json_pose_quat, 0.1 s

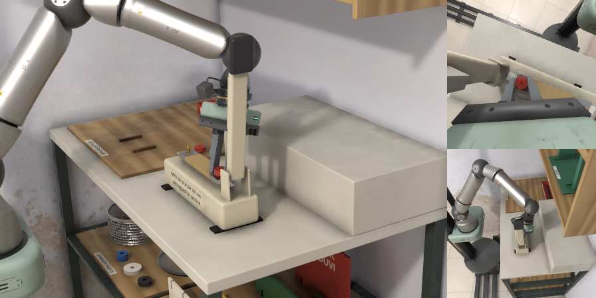R 463 -241 99, -31 -15 -94, -46 89 1, 24. Base. Camera -122 -1436 645, 41 84 -36, 89 -46 -4
{"arm": {"position": [0.463, -0.241, 0.099], "rotation": [0.171, 0.236, -0.956, 0.037], "gripper": 0.024}, "base": [0.000, 0.000, 0.000]}

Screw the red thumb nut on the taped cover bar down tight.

{"arm": {"position": [0.466, -0.241, 0.099], "rotation": [0.162, 0.362, -0.916, 0.063], "gripper": 0.034}}
